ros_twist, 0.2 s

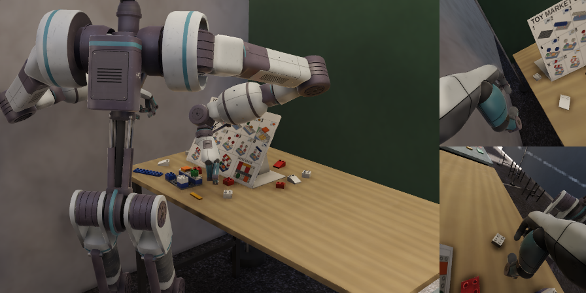R 314 -224 52, 4 -12 -99, -98 -18 -1, 23, tips 24 28 133, 25 89 135, 9 54 93. L 703 164 171, -10 -7 -99, -77 63 3, 24, tips 24 -27 133, 25 -89 135, 9 -55 92. Base. Camera -1552 -538 826, 94 15 -32, 16 -99 0

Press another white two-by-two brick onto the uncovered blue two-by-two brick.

right_twist: {linear: {x: -0.034, y: -0.117, z: -0.026}, angular: {x: -0.03, y: -0.05, z: -0.40}}
right_gripper: {position: 0.023}
right_thumb: {thumb_x: 0.000, thumb_y: 0.000, thumb_z: 0.000}
right_index: {index_x: 0.000, index_y: 0.000, index_z: 0.000}
right_middle: {middle_x: 0.000, middle_y: 0.000, middle_z: 0.000}
left_twist: {linear: {x: 0.000, y: 0.000, z: 0.000}, angular: {x: 0.00, y: 0.00, z: 0.00}}
left_gripper: {position: 0.024}
left_thumb: {thumb_x: 0.000, thumb_y: 0.000, thumb_z: 0.000}
left_index: {index_x: 0.000, index_y: 0.000, index_z: 0.000}
left_middle: {middle_x: 0.000, middle_y: 0.000, middle_z: 0.000}
cmd_vel: {linear: {x: 0.000, y: 0.000}, angular: {z: 0.00}}
